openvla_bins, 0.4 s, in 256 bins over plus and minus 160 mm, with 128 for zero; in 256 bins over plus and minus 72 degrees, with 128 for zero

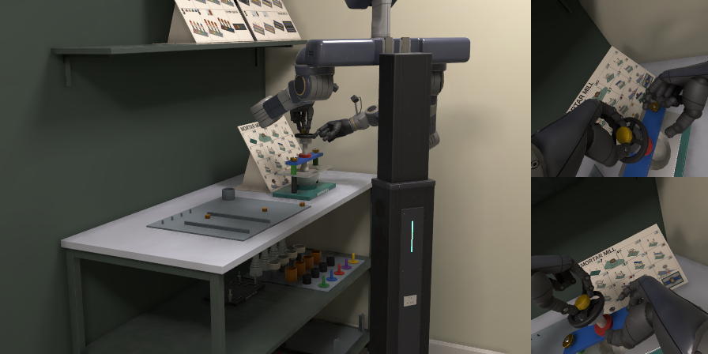R 222 -160 2899, -74 57 -36, -53 -16 83, 37, tips 15 11 125, 15 82 125, 6 43 75, -10 40 66, -22 39 60. L 156 -189 2852, 1 98 20, 42 18 -89, 23, tips 15 -26 124, 24 -65 126, 6 -63 125, -10 -40 61, -21 -40 55. Base. Camera 644, -1 -98 -20

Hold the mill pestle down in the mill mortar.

128 128 128 128 128 128 98 128 128 128 128 128 128 128 128 128 128 128 128 128 128 128 128 124 127 128 128 128 22 128 128 128 128 128 128 128 128 128 128 127 126 128 127 126 128 128 128
